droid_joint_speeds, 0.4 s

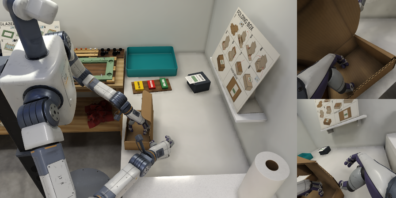R joints 15 50 -47 108 46 -13 58, 491 -98 929, 8 82 -57, 99 0 14, 54, tips 15 13 125, 23 82 126, 6 82 125, -10 40 66, -21 39 59. L joints 6 29 -48 115 3 -64 40, 405 66 817, -1 -6 -100, -95 31 -1, 56, tips 15 -10 124, 24 -82 125, 6 -80 124, -10 -40 66, -21 -39 59. Torso joints 796. Base. Camera 328 -779 1854, 11 72 -68, 99 -15 1

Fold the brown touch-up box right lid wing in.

[-0.35, -0.15, 0.29, 0.24, -0.33, -0.22, 0.09, 0.42, 0.001, -0.004, -0.001, 0.000, 0.000, 0.000, 0.000, 0.000, 0.000, 0.000, 0.000, 0.000, 0.000, 0.000, 0.000, 0.00, 0.00, 0.00, 0.00, 0.00, 0.00, 0.00, 0.43, 0.000, 0.000, 0.000, 0.000, 0.000, 0.000, 0.000, -0.004, 0.002, 0.000, 0.000, 0.000, 0.000, 0.000, 0.000, 0.000, 0.000, 0.000, 0.000]
